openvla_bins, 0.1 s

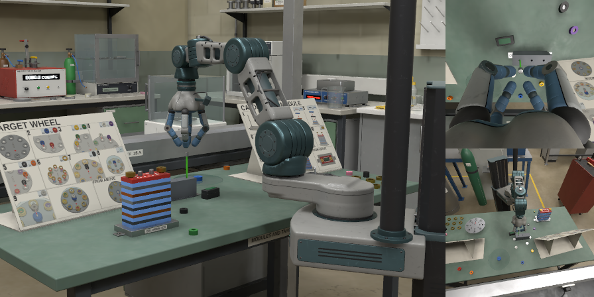R -112 -22 1991, -1 99 17, -100 -1 5, 28, tips 0 -24 156, 23 0 157, 0 23 157, -24 0 156. Base. Camera 1342, 1 -99 -16

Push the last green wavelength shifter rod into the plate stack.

128 134 129 128 128 128 29 128 131 127 123 128 126 128 123 126 133 128 126 128 128 128
